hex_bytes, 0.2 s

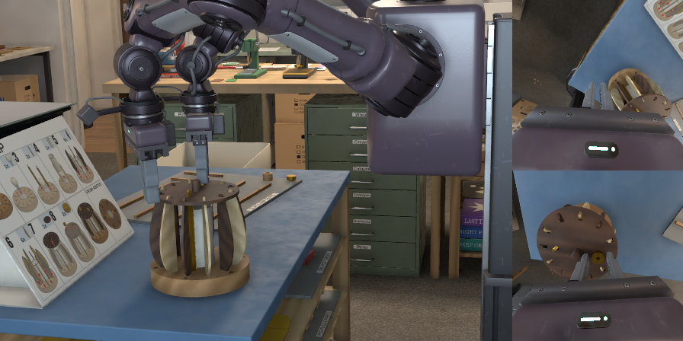R -113 381 1542, 0 100 0, -2 0 100, 33. L -180 354 1316, 3 100 6, -33 -4 94, 8. Base. Camera 574, -1 24 97, 100 4 0

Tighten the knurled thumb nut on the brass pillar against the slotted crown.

7FE8098057FB7F32B4B42802807801800800800EAF800800800
